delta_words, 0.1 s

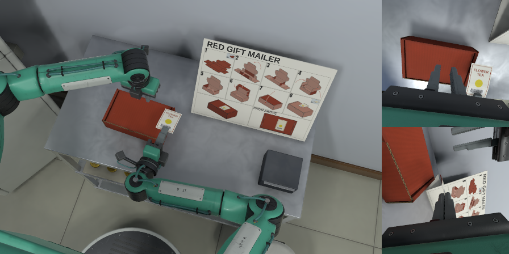R -78 1139 404, 34 21 92, 7 -98 20, 0. L -147 1108 514, 0 100 0, 94 0 -34, 20. Base. Camera 1263, 1 94 35, 100 -1 0

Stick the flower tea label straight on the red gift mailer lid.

R left 50 down 2 away 20 tipaway 0 close 1 L right 1 down 20 away 1 tipaway 0 B500500500
